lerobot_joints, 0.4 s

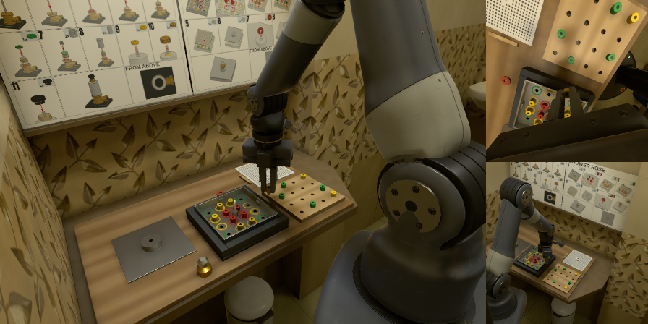R joints 28 34 108 -1 39 49, 381 -171 90, -1 0 -100, -97 -23 1, 12. Torso joints 520. Base. Camera 109 390 492, 46 -75 -47, -87 -50 -5
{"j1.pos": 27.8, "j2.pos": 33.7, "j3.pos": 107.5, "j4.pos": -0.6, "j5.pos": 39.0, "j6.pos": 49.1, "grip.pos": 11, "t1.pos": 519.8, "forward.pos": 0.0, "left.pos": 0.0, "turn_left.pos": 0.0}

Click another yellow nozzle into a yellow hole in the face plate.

{"j1.pos": 20.9, "j2.pos": 34.8, "j3.pos": 108.1, "j4.pos": 0.1, "j5.pos": 37.3, "j6.pos": 55.5, "grip.pos": 0, "t1.pos": 519.8, "forward.pos": 0.0, "left.pos": 0.0, "turn_left.pos": 0.0}
